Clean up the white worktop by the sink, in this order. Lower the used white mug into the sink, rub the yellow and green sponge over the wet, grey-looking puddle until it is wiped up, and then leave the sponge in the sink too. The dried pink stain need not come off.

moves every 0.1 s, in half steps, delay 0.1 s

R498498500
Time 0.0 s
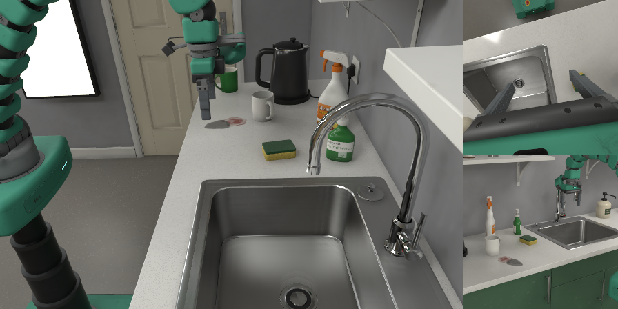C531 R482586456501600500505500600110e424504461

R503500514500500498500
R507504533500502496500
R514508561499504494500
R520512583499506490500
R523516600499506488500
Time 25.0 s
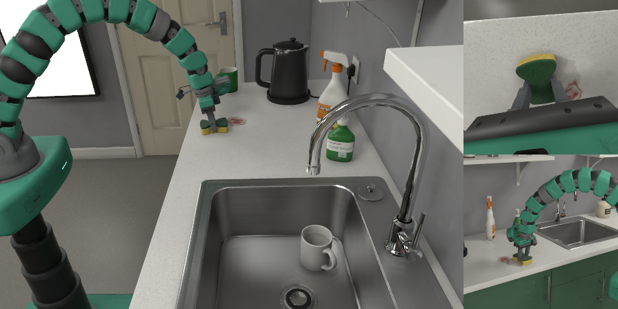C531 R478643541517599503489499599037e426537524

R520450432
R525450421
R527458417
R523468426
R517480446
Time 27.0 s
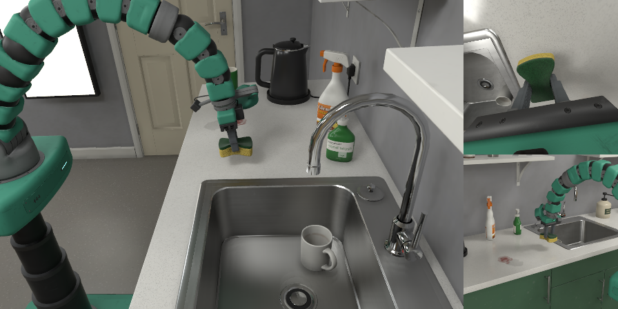C531 R498630481517599500500500600036e438528480

R533500401500510500500
R533500401498510500500
R535496400498510498500
R533496401500508498500
R533502403500508498500
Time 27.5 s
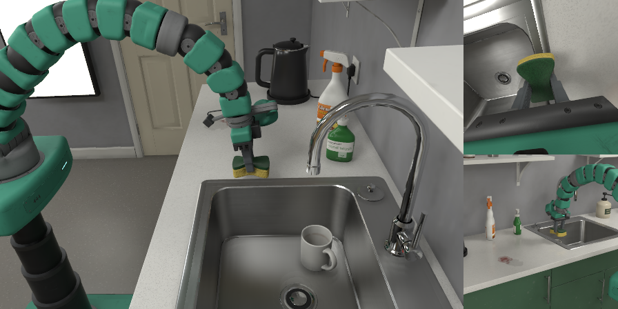C531 R508630453517599499508500600036e445533460

R532518405498510498500
R530532411498508498500
R525556425
R519578442500502498500
R511592467
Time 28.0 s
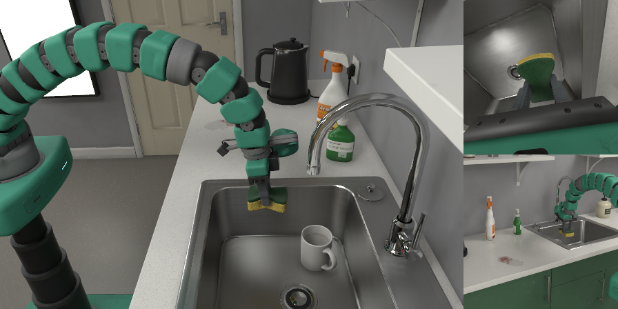C531 R516640429517599498515500599036e452545444

R505600488
R500602500
R496604504
R499600506
R497596506
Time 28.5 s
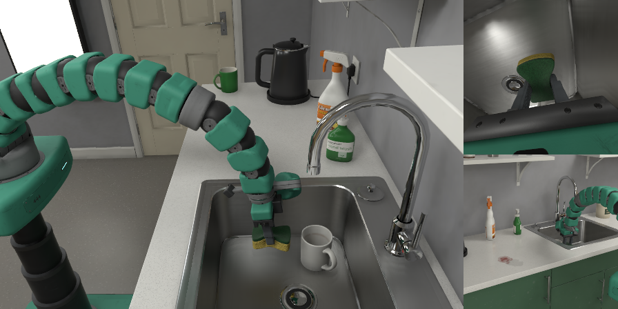C531 R517668425517598497515500599036e458566440

R496576504
R498552504
R498532504
R498516504
R498504502
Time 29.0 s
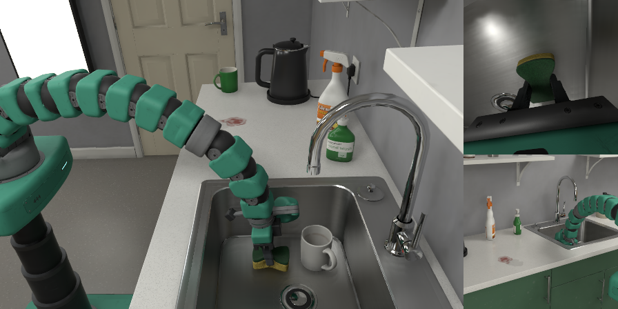C531 R517685426517598497515500599037e460582440

hold
hold
hold
R498498502500500500540
R498498502500500500540
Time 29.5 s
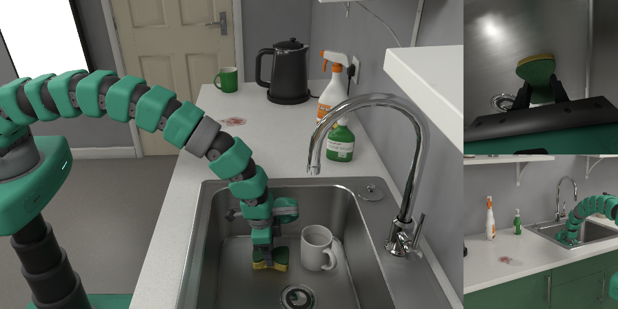C531 R517685426518598497515500599037e460582440

R500498502500500500540
R500498500500500500533
hold
hold
hold
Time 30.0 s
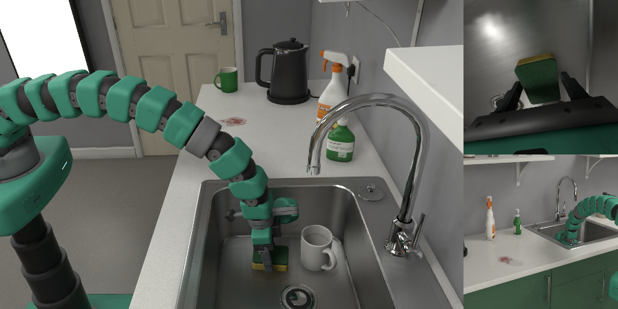C531 R517686426517598497515500599084e460582440

hold
R498484502
R498464500
R500438500
R498416500
